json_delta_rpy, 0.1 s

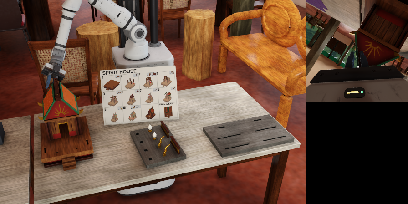R 370 -512 263, 88 -26 -39, -2 82 -58, 17. Base. Camera 1997 -365 1105, -83 20 -52, 24 97 -2

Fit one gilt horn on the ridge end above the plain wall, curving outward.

{"arm": {"position": {"x": -10.2, "y": 5.1, "z": 3.6}, "rotation": {"roll": 0.0, "pitch": 0.4, "yaw": 0.2}}}
